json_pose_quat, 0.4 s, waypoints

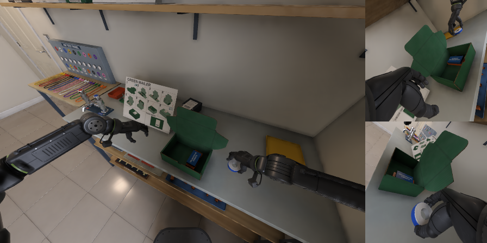R 383 -241 118, 5 2 -100, 90 43 6, 51, tips 13 12 104, 20 79 107, 5 72 105, -8 35 47, -18 34 43. L 489 199 192, 10 -14 -99, -53 83 -17, 48, tips 13 -9 104, 18 -70 105, 3 -70 105, -11 -71 102, -23 -72 92. Base. Head 0 45. Camera 134 -1 653, 71 0 -71, 0 -100 0
{"right": {"position": [0.383, -0.241, 0.118], "rotation": [0.017, 0.536, 0.844, 0.024], "gripper": 0.051, "thumb": [0.013, 0.012, 0.104], "index": [0.020, 0.079, 0.107], "middle": [0.005, 0.072, 0.105], "ring": [-0.008, 0.035, 0.047], "little": [-0.018, 0.034, 0.043]}, "left": {"position": [0.489, 0.199, 0.192], "rotation": [0.027, -0.279, 0.957, -0.080], "gripper": 0.048, "thumb": [0.013, -0.009, 0.104], "index": [0.018, -0.070, 0.105], "middle": [0.003, -0.070, 0.105], "ring": [-0.011, -0.071, 0.102], "little": [-0.023, -0.072, 0.092]}, "base": [0.000, 0.000, 0.000], "head": [-0.005, 0.783]}

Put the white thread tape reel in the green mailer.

{"right": {"position": [0.454, -0.087, 0.118], "rotation": [0.008, 0.380, 0.924, 0.026], "gripper": 0.036, "thumb": [0.013, 0.021, 0.103], "middle": [0.005, 0.063, 0.104], "little": [-0.017, 0.034, 0.043]}, "left": {"position": [0.490, 0.199, 0.192], "thumb": [0.013, -0.008, 0.104], "index": [0.017, -0.069, 0.105], "middle": [0.004, -0.070, 0.105], "ring": [-0.011, -0.070, 0.102], "little": [-0.023, -0.072, 0.091]}}
